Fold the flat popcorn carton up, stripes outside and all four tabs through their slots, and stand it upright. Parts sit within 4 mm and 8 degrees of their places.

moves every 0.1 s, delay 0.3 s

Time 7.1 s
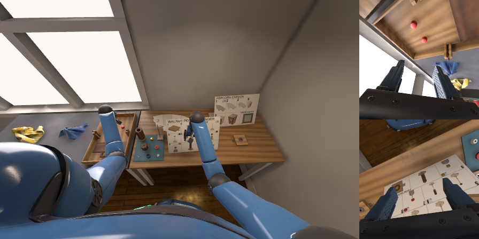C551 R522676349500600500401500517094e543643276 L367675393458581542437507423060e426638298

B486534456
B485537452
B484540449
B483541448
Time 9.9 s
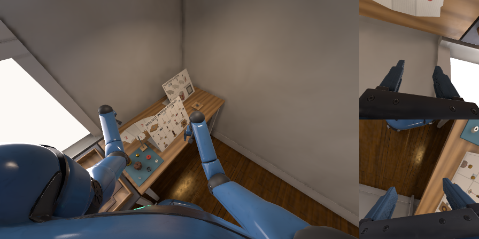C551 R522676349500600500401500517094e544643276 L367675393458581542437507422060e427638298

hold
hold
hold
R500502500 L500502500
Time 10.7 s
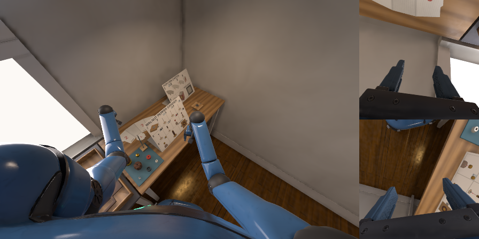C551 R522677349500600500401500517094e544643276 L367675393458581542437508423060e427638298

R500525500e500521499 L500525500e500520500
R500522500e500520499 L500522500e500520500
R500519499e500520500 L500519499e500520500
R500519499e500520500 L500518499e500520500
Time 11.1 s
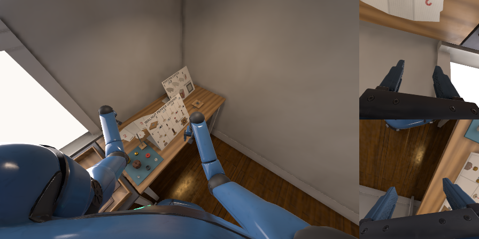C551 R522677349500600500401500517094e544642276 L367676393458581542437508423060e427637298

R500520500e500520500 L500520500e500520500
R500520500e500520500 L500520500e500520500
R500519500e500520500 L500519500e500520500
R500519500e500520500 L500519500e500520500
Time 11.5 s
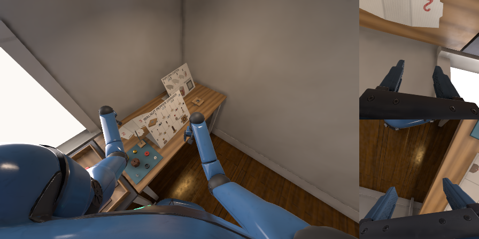C551 R522678349500600500401500517094e544642276 L367676393458581542437508423060e427637298

R500519500e500520500 L500518500e500520500
R500520500e500520500 L500519500e500520500
R500520499e500520500 L500520500e500520500
R500519499e500520500 L501520499e500520500
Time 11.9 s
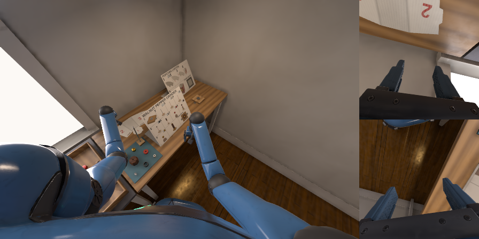C551 R522678349500600500401500517094e544642276 L367676393458581542437508422060e427637298

R500516500e500519501 L500517499e500520500
R500512500e500518502 L500512500e500519501
R500506500e500511501 L500506500e500511501
hold
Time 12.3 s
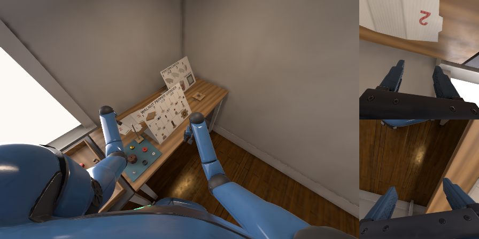C551 R522678349500600500401500517094e544642276 L367676393458581542437508422060e427637298

hold
hold
hold
L501502500499500499500
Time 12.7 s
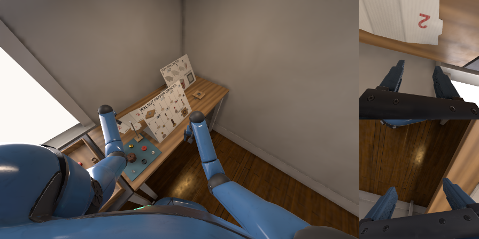C551 R522676349500600500401500517094e544643276 L367675393458581542437508422060e427638298

L504510504495500497500
L506519507490501495500
L508522507488501494500
L509520504489500494500
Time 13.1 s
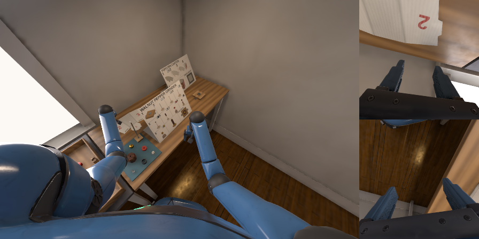C551 R522676349500600500401500517094e544643276 L367676393459582540437507422060e427638298

L506511502494500496500
L502503500
hold
hold
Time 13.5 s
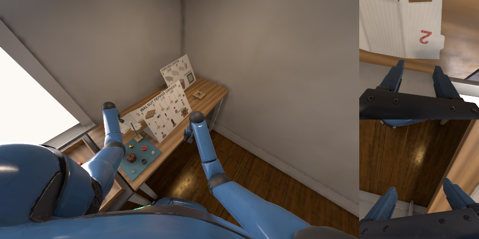C551 R522676349500600500401500517094e544643276 L371685396467590527437500422060e424631307

hold
hold
L501511499
L501521499
L501524499
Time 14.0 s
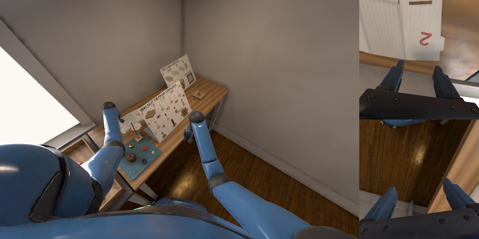C551 R522676349500600500401500517094e544643276 L371685396467591527437500422060e424630308

L501521499
L501517499
L500512500
L500508500
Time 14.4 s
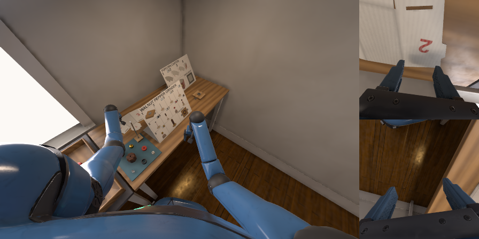C551 R522676349500600500401500517094e544643276 L371692396467591527437500422060e424630308

L500506499
L500504500
L500504500
R500500500 L500505500
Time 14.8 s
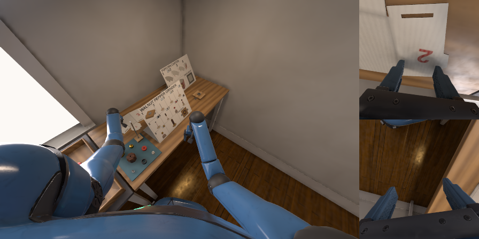C551 R522676349500600500401500517094e544643276 L371699396467591527437500422060e424629309

L499505499
L491505494
L483505489
L478505486
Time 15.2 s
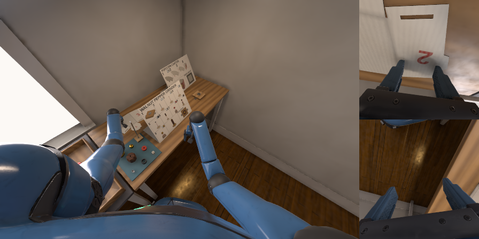C551 R522676349500600501401500517094e544643277 L371699396467590527437500422060e423628310

L476505485
L476505484
L476505485
L476505485
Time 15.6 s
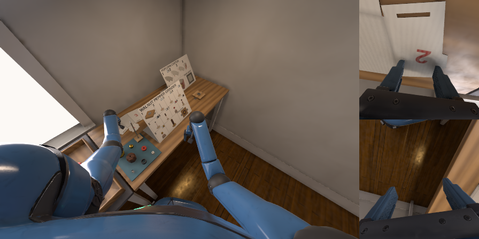C551 R522676349500600500401500517094e543643276 L365699393467590527437500422060e420629308

L476505484
L476505485
L476505485
L477505485
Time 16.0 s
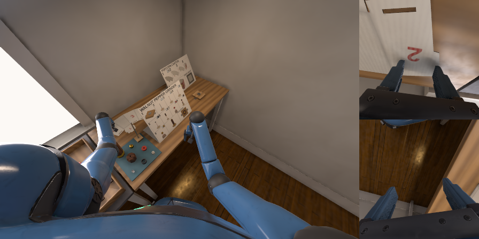C551 R522676349500600500401500517094e544643277 L355699386467591527437500422060e416629305

L480503487
L487493492
L495481497
L499472500
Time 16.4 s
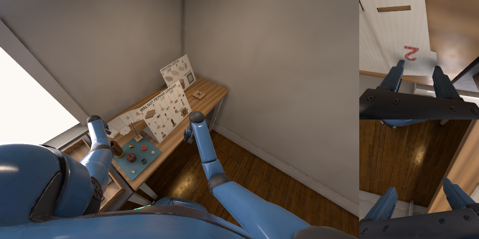C551 R522676349500600500401500517094e543643277 L345699380467591527437500422060e412629303

L501472500
L501482500
hold
hold
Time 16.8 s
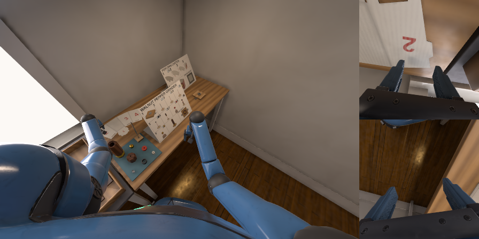C551 R522676349500600500401500517094e544643276 L343692378467591527437500422060e412630300

hold
hold
hold
L519500501496500496534
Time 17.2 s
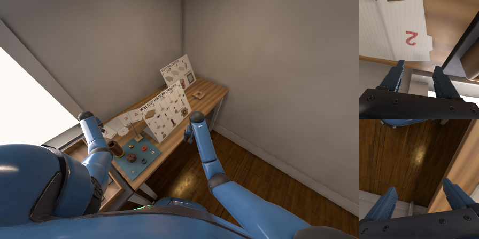C551 R522676349500600500401500517094e544643276 L343688378467591527437500422060e412630300

L539500503493500491500
L549500505491500489500
L553501504490499489500
L554501504490499488500
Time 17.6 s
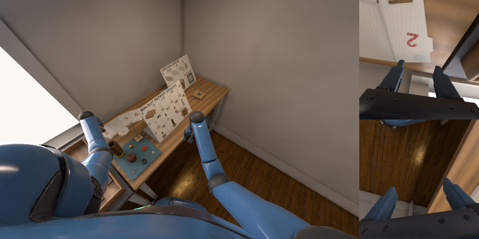C551 R522676349500600500401500517094e544643276 L346688378470592525437500422060e413630301

L554501503490499488500
L550500503491499488500
L543500503492500490500
L525499501495500494500
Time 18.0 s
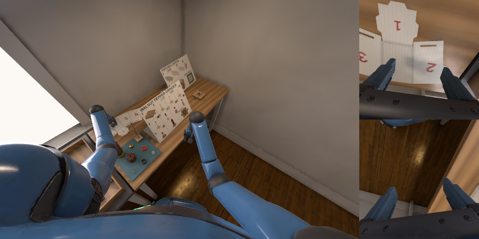C551 R522676349500600500401500517094e544643276 L368688380486598511438500422094e418630305

L508499500
hold
hold
L500514500
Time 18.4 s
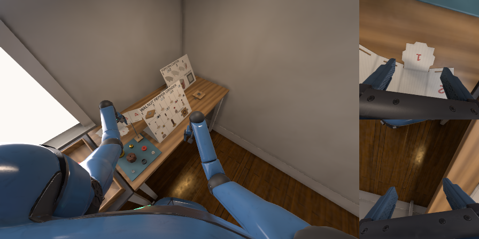C551 R522676349500600500401500517094e544643276 L386688382499600500438500421094e422627310

L501527501
L501526501
L500518501500500500500
L500511500
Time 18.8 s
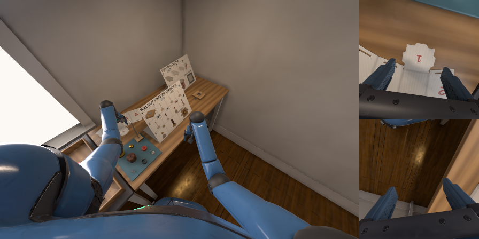C551 R522676349500600500401500517094e544643276 L386691382500600500438500421094e422627310

L500507500
L500505500
L500504500
hold
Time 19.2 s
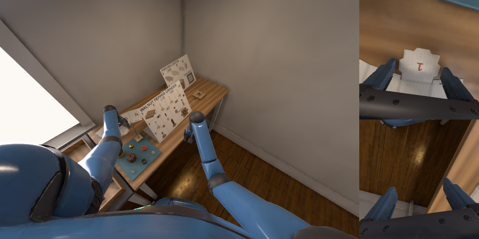C551 R522676349500600500401500517094e544643276 L386700382500600500438500421094e421625312

L500504499
hold
L500504499500500500487
hold
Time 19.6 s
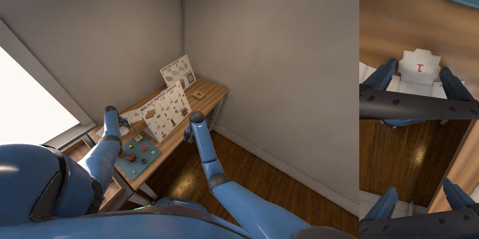C551 R522676349500600500401500517094e544643277 L386701382500600500438500421094e420624313

hold
hold
hold
hold
L500504500502500503500
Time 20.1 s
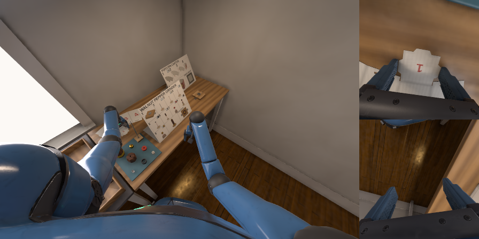C551 R522676349500600500401500517094e544643277 L386701382500600500438499421083e420624313

L500503500507500509496
L500502500508500510500
hold
hold
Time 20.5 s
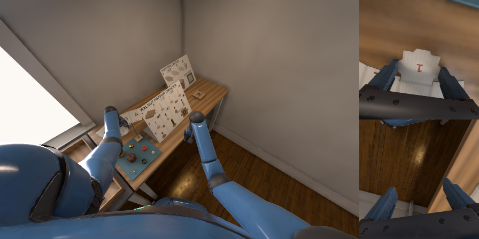C551 R522676349500600500401500517094e544643277 L386701382497600503438500421083e421626311

hold
R506493505505498505460 L504486504501501499500
R512484509509496511460 L508468508502502497500
R516479509511495513460 L514457513503502496500
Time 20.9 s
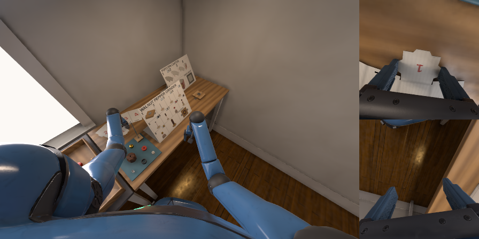C551 R522676349500600500401500517094e544643277 L386700382490599508438500421083e425632306

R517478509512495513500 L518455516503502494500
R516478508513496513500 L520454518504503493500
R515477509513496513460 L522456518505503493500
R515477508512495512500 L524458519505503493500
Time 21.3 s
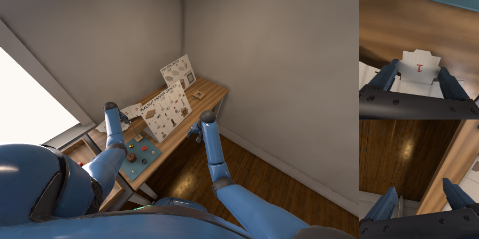C551 R527669353484598513402482510087e549645274 L391687387495599512436506423083e426632306

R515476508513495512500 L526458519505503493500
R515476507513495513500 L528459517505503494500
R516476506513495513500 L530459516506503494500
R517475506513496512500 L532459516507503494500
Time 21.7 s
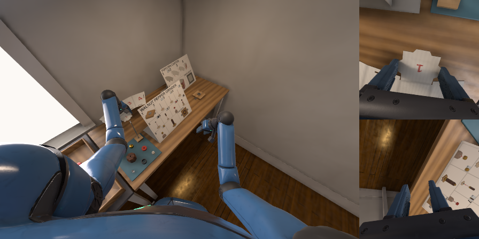C551 R534658357464588530407463497040e556647270 L401667395506598519434518427083e427628311

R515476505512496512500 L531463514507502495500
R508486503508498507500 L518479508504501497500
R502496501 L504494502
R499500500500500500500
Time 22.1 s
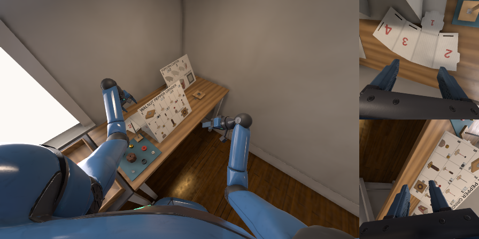C551 R541647359445572542417447482040e562648268 L414649403515595528433531432079e428624316

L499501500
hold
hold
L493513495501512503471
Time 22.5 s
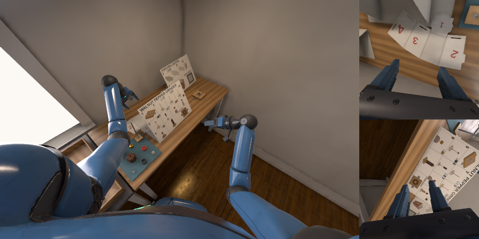C551 R543645360442568545419445479040e564648267 L417645404516594530433533433079e430624317

L485528490501525506500
L480539487502531508500
L478544485503535510500
L479547482503537512500
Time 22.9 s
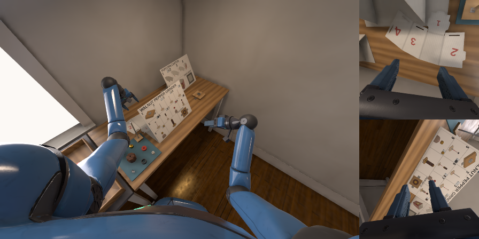C551 R543645360442568545419445479040e563648267 L415650402517594529424531443079e429624316

L482547482504538512500
L485547481504538512500
L487547481504537512500
L490543484504530510500
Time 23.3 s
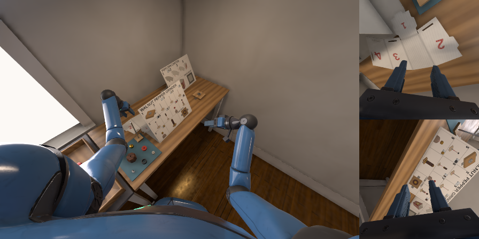C551 R543645360442568545419445479040e564648267 L406670395517596523402519493050e427629310

L493538489503521507500
L497529494502511504500
L499521498
L500513500
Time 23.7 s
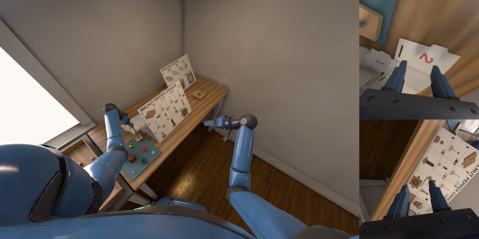C551 R543645360442568545419445479040e564648267 L401690388512597521409503542050e427635303

L500506500
L500504500
L500505500
L500503500
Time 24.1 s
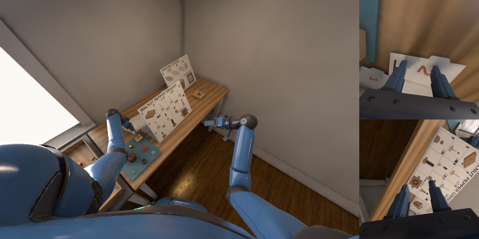C551 R543645360442568545419445479040e564648267 L400698387512597521412500547050e427636302

L499503501
L492503507
L484503514
L478503517
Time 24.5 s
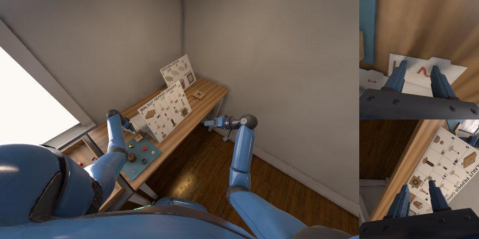C551 R543645360442568545419445479040e564648267 L400700387511597522412500547050e427635303

L475503514500499500500
L473503505
L472503496500499501500
L473503488
